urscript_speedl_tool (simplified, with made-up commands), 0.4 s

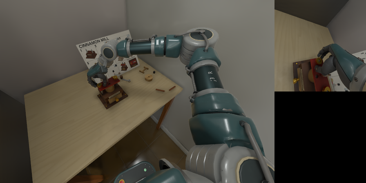R -212 411 391, 0 100 0, -100 0 1, 33, tips 15 22 124, 24 70 125, 6 71 125, -10 40 66, -21 40 59. Base. Camera 554, 0 77 64, 100 0 0

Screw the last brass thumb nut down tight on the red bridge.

speedl(in_tool([-0.002, 0.000, 0.000, 0.00, -0.01, 0.00]), a=5)
rq_move(202)
set_thumb([0.000, 0.009, 0.000])
set_index([0.000, -0.016, 0.000])
set_middle([0.000, -0.016, 0.000])
set_ring([0.000, 0.000, 0.000])
set_little([0.000, 0.000, 0.000])
set_base([0.000, 0.000, 0.000])
